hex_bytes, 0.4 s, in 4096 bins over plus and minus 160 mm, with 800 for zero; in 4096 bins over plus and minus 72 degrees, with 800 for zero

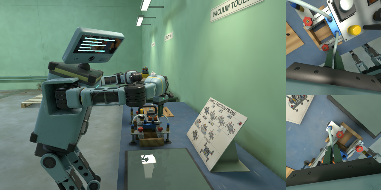R 109 355 1101, 0 100 0, -60 0 -80, 7. L -48 354 1365, 2 100 -1, -61 0 -79, 7. Base. Camera 529, 0 20 98, 100 1 0

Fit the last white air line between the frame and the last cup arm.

800800800800800800FFF80280085F800800800FFF800800800
